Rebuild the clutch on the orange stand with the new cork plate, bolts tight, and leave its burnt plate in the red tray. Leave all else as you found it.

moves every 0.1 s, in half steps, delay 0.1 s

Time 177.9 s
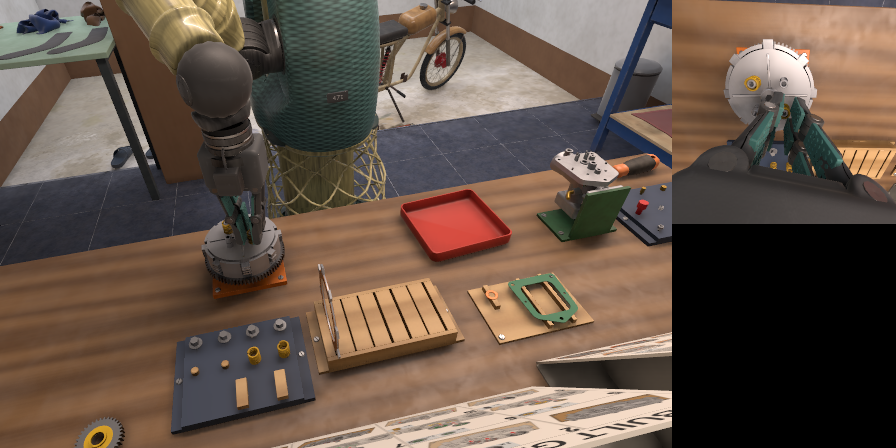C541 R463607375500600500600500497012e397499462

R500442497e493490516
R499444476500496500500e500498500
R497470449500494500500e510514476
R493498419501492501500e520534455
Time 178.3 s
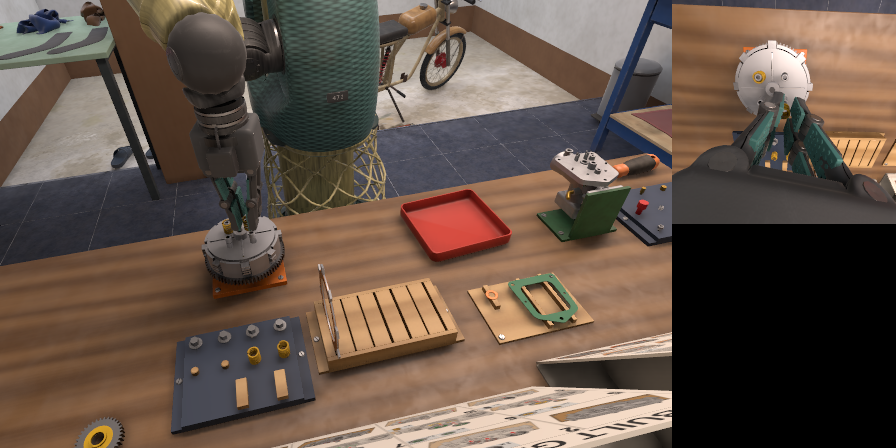C541 R463598373500600500600500498012e396498464

R489512401500490500500e526546441
R489514395497488500500e530550436
R490514397497488500500e531554438
R492516395497488500500e536560436
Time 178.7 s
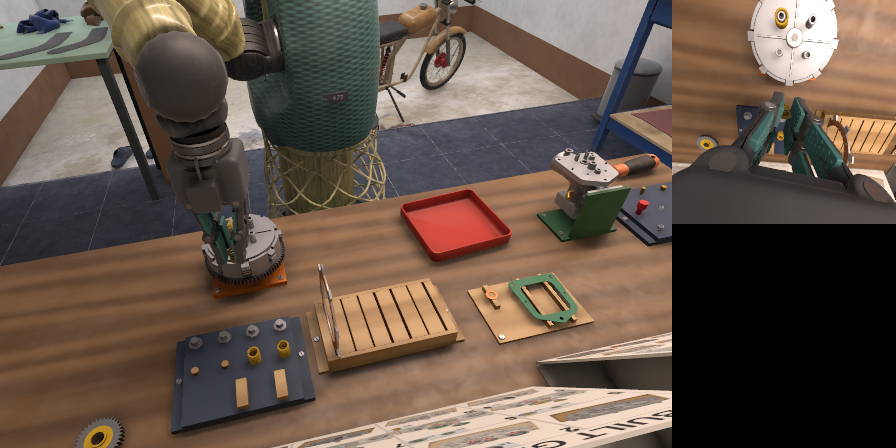C541 R461599353500600501600500505012e401507452

R490520397497488500500e538562436
R492540415499492501500e533560445
R494558438497494500500
R499566467
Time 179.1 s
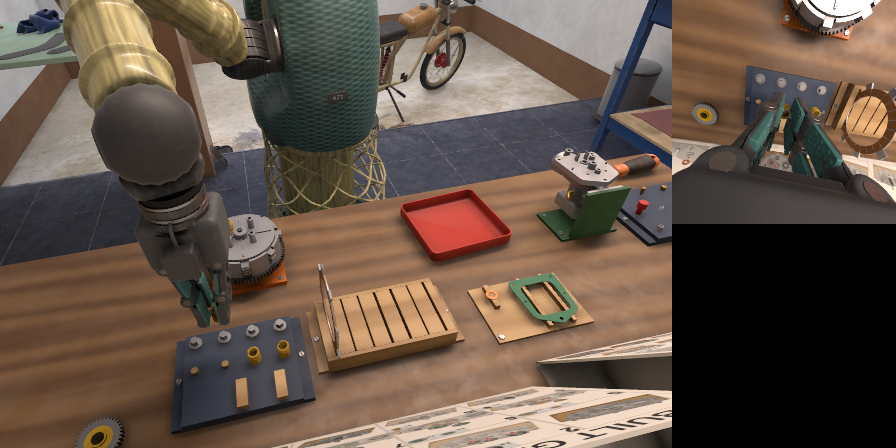C541 R459604332500600501599499513012e409521438

R499558490
R499534501
R500512503499500501500
hold
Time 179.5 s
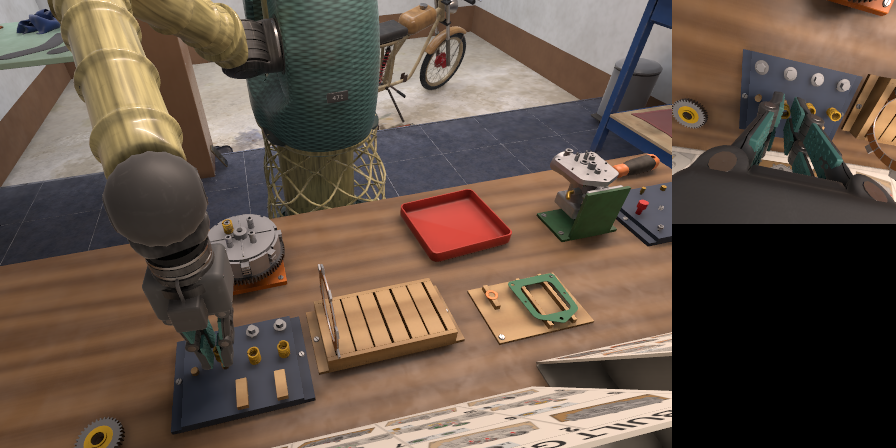C541 R459616328500600500599500515012e410527434

R501500501
hold
hold
R501508501
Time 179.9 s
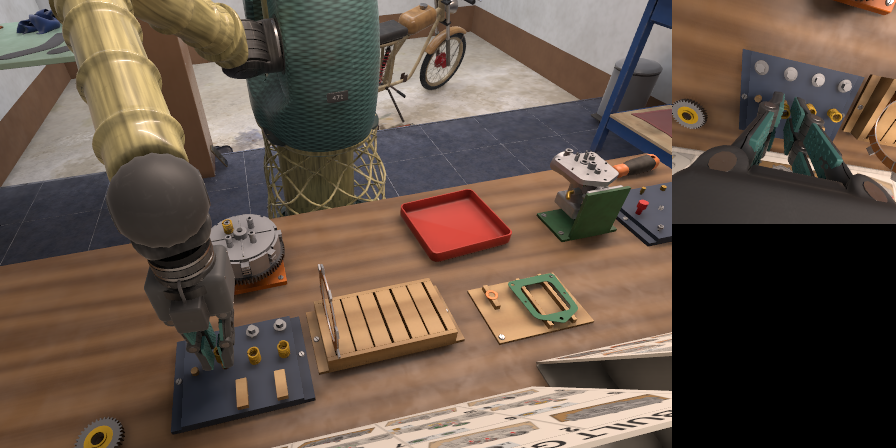C541 R459616328500600500599500515012e411527434

R501516501
R500524500
R500524500
R500516500
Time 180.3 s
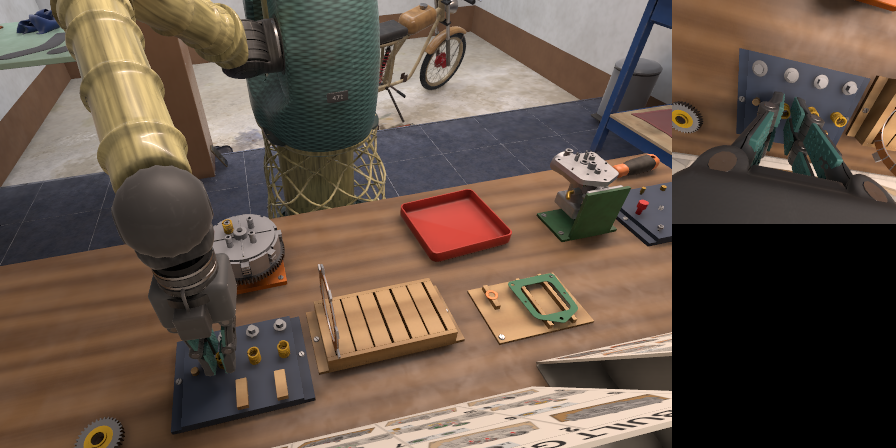C541 R459620328500600500599500515012e411528433

hold
hold
R501502501500500500510
R501502501500500500507
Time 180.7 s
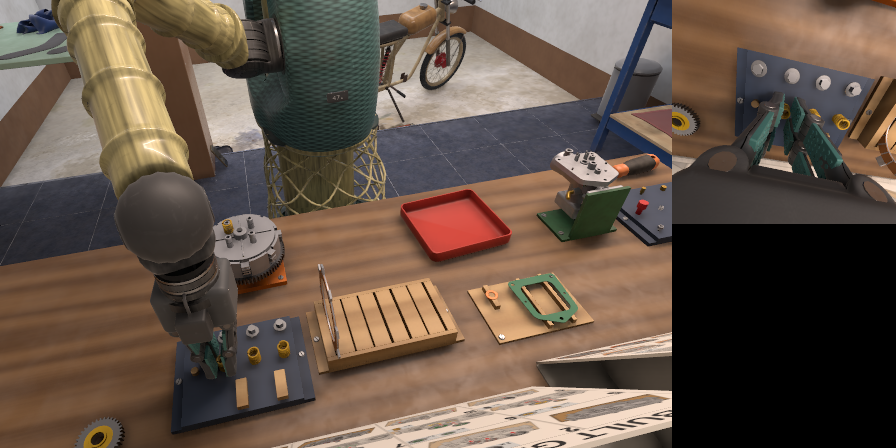C541 R459621328500600500599500515012e411529433

hold
hold
R500480500
R500448500e496486510
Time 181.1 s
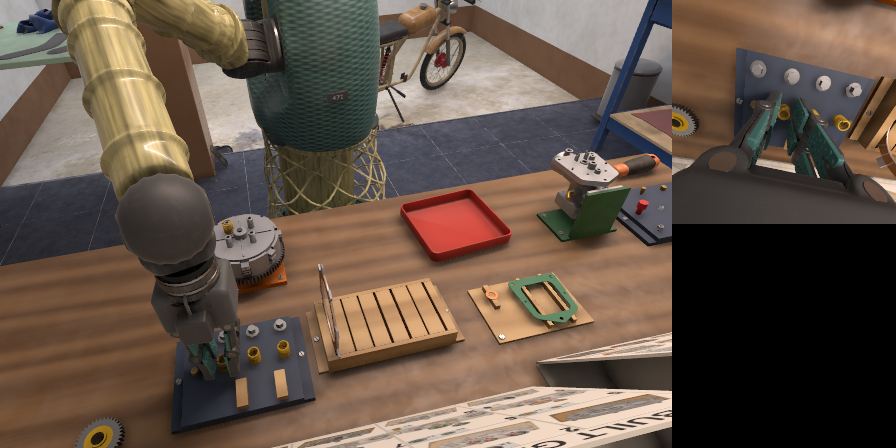C541 R459621328500600500599500515019e411529433

R500428508500504500500e494476517
R500424520500510500500e493464524
R496440544500526500509e484448538
R491464576500548500500e473432558
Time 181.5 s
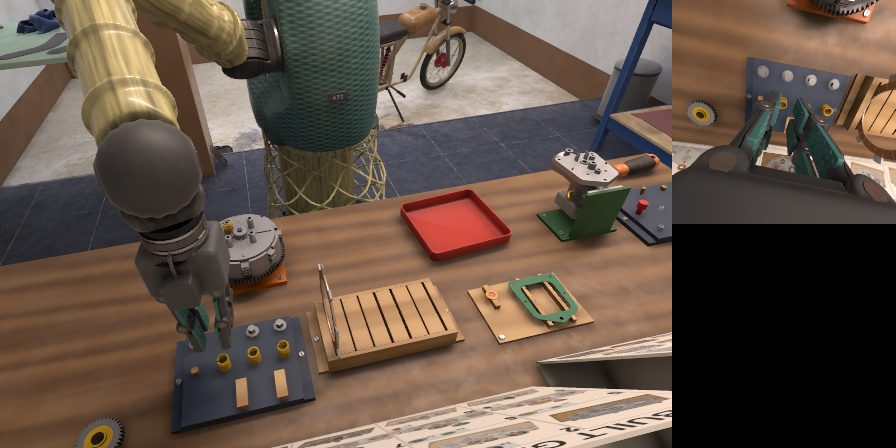C541 R459607331500600500600500509019e409523437

R487480600500562500500e470424569
R488484607501566501500e477422576
R490484606503564500500
R488486607503566500500
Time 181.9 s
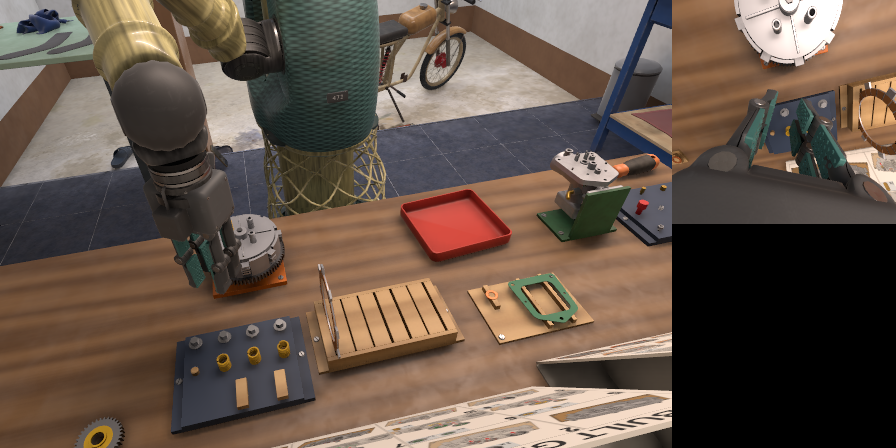C541 R456603352500600499593500464028e404507451

R487486606503566500500
R488486605503564500500e505434582
R490492589501556501500e507448569
R491502565501542501500e511464548
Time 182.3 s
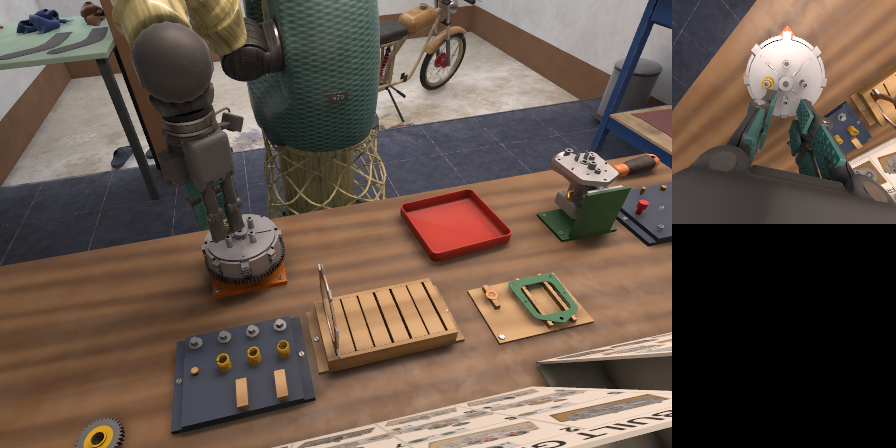C541 R453600374500600499566499425028e403492469

R497508537503524500500e511480525
R500506514
hold
hold
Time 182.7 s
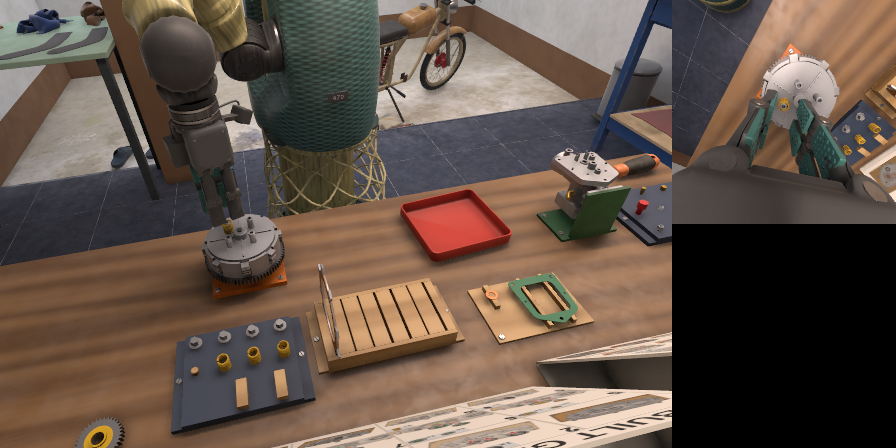C541 R452601381500600500554500416028e405486477

R501500501500500500500
hold
hold
R500498500
R500500500500500500492
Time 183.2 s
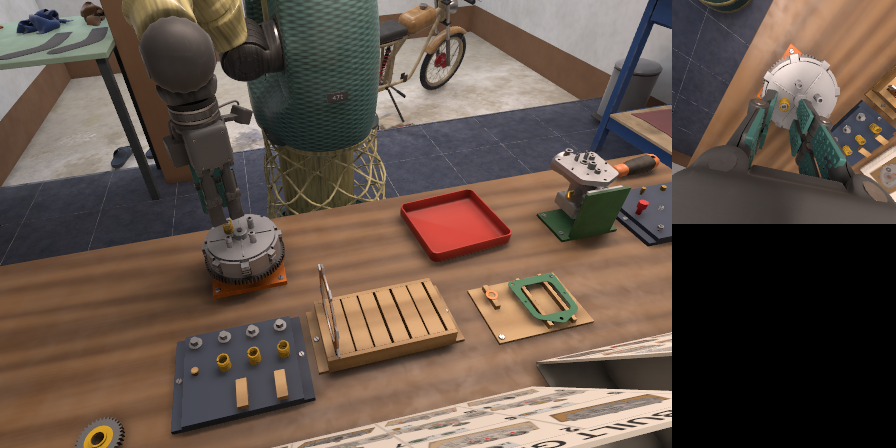C541 R452601381500600500554500416028e405486476

R500510500
R501522501
R503524500
R501520499
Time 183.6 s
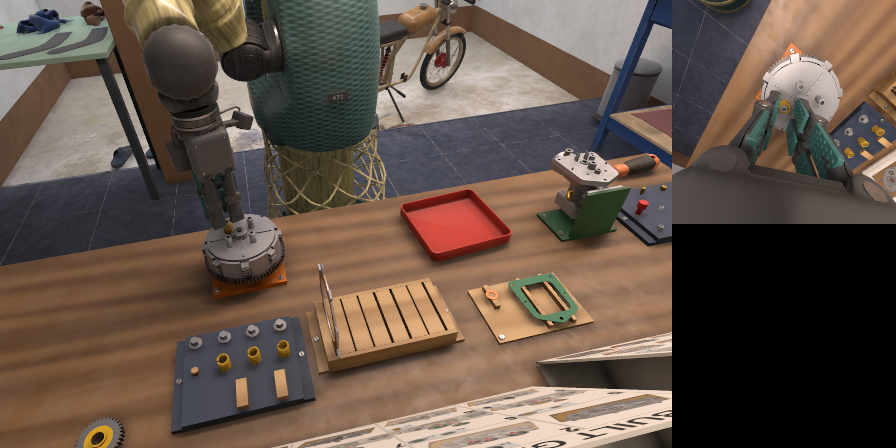C541 R452604381500600500554500416020e405487476

R500512500
R500506500
R501502501
R501500501
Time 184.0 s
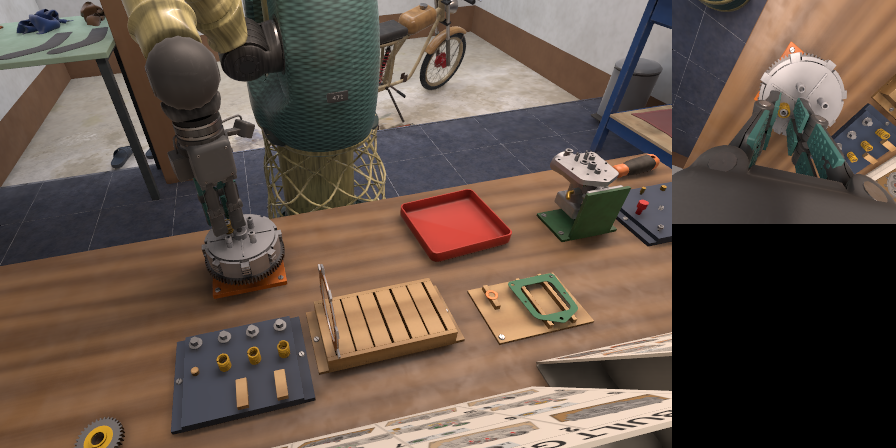C541 R452607381500600500554500416020e406488474

hold
R500500500500500500488
hold
hold
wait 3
